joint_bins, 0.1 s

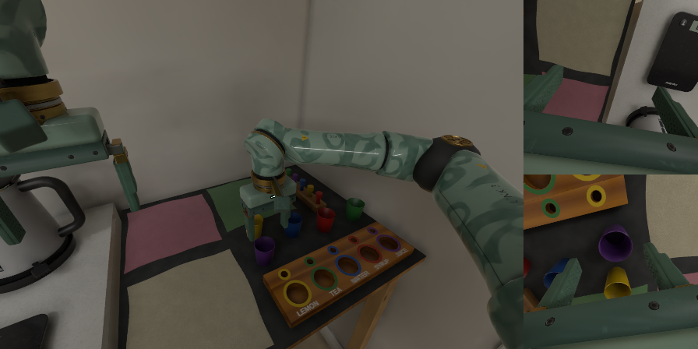R joints 102 48 -90 104 -125 113 -161, 491 -235 998, 0 -1 -100, 0 100 -1, 77. L joints 134 19 -98 89 -96 116 -150, 453 58 1183, 0 0 -100, 0 100 0, 110. Torso joints 302. Base. Head -28 30. Camera 161 -42 1362, 76 -41 -50, -47 -88 0

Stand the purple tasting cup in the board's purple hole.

126 126 127 125 127 125 128 179 128 128 128 128 128 128 128 255 128 128 128 128 128 128
